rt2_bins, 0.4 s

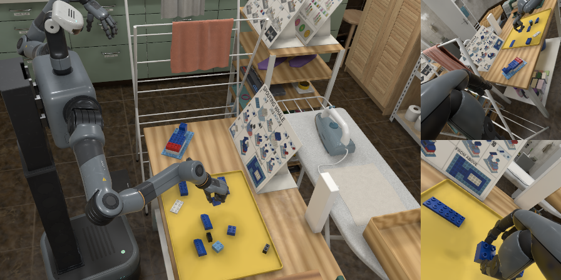R 475 -422 871, 0 0 -100, 96 -29 0, 12, tips 15 27 123, 25 68 124, 6 44 68, -13 40 60. L 279 410 1204, 0 0 -100, -66 75 0, 96, tips 17 13 122, 29 -106 123, 6 -107 125, -18 -107 121. Base. Camera -72 -1281 2129, 37 63 -68, 89 -44 7

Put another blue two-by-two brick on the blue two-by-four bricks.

0 127 204 139 128 127 173 255 129 129 128 128 128 128 128 128 125 128 129 126 128 128 128 128 128 128 0 128 128 128 128 128 128 128 128 128 128 128 128 128 128 128
